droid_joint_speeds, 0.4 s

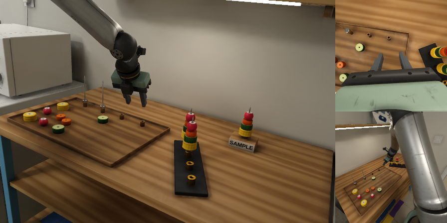R joints 17 31 -26 102 57 43 89, 560 -282 137, 49 11 -87, 22 -98 0, 45. Torso joints 534. Base. Camera -179 -795 454, 82 44 -36, 49 -86 8

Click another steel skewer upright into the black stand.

[-0.24, -0.11, 0.17, 0.19, -0.02, -0.10, -0.10, 0.70, 0.000, 0.000, 0.000, 0.000]
